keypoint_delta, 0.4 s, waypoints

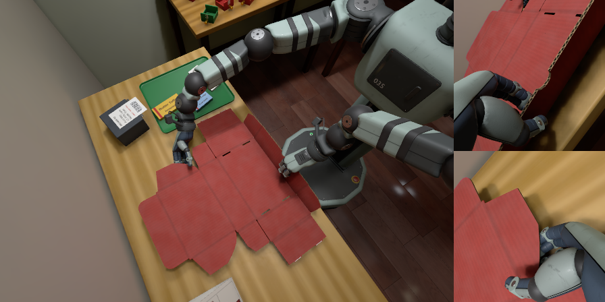R -151 705 249, 36 17 -92, -63 77 -10, 37, tips 13 19 105, 17 72 105, 3 65 105, -10 54 102. L 183 714 245, -1 100 -1, 94 2 34, 10, tips 14 -32 102, 17 -55 105, 5 -53 104, -10 -51 103. Base. Camera 759, -2 92 39, 100 3 0

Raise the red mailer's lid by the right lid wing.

R500500500496506499505495500t500506500i500500500m500500500 L505501507517501507482501492t498512502i501493500m498493500r500491500 B500500500
